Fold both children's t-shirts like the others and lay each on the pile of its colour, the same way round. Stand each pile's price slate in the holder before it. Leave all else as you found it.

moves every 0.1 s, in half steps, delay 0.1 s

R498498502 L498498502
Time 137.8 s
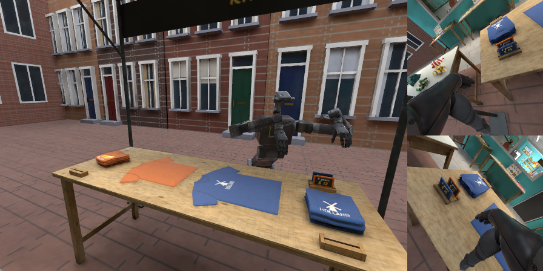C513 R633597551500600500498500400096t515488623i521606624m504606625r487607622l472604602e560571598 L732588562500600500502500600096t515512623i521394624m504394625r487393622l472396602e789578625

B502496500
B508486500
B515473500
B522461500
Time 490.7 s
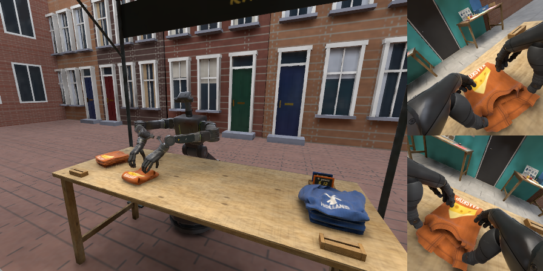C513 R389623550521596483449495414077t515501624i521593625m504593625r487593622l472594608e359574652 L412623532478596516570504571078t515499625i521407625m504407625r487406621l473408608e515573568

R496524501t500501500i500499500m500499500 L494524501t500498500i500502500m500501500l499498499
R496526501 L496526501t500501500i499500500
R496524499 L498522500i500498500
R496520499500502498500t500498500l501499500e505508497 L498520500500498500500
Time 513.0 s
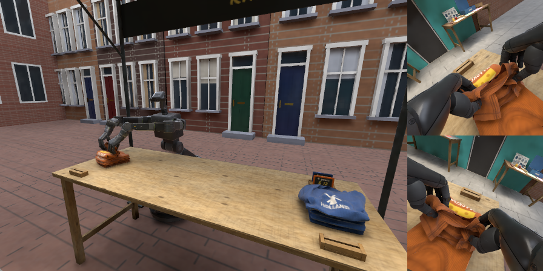C513 R303612610525596488448503414007t517539623i522561626m504560626r487553622l473555609e282570714 L326612592482596522571497570006t517461623i521440626m504440625r487442620l473444609e431566609

R495508495m500492497 L497506494500500498500
R497508495 L495506495
R497508495500500500500 L495508495
R497508495 L497508495
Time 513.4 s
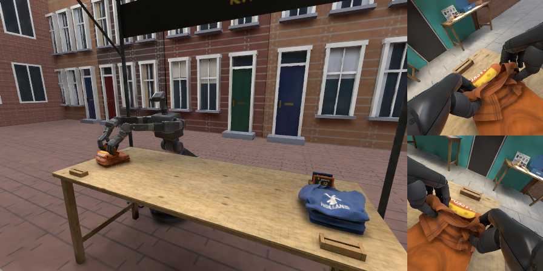C513 R301614608525596488448503414007t517539623i522561626m504560626r487553622l473555609e283571713 L324614590483596522571496570006t517461623i521440626m504440625r487442620l473444609e429567609

R498508498 L499508496498500502500e496498501
R498510498497500504500 L498510498497500504500
R498510498495500503500i499485495 L498510500495500503500
R502496502500500500500 L502498502500500500500
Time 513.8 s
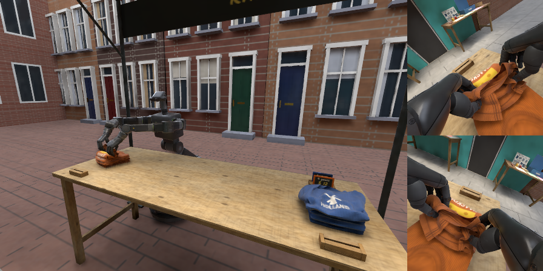C513 R301615608524596487449501414007t517539623i522561626m504560626r487553622l473555609e283572712 L324615590482596520571499570006t517461623i521440626m504440625r487442620l473444609e429567609

hold
Rr500499500
hold
hold
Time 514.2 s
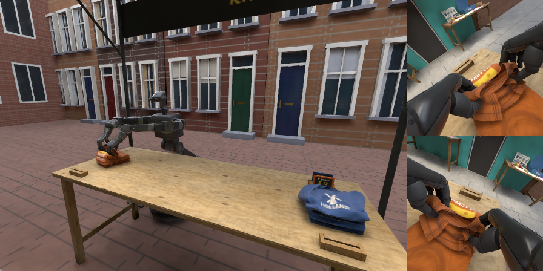C513 R301614608525596488448502414007t517539623i522561626m504560626r487552622l473555609e283572712 L324614590482596521571498570006t517461623i521440626m504440625r487442620l473444609e429567609

hold
R500498502
hold
R500498502498500502500 L502498502498500502500
R501496504
R503496506498500502500 L503496505498498502500
R505494509498500502500 L505494507498498502500
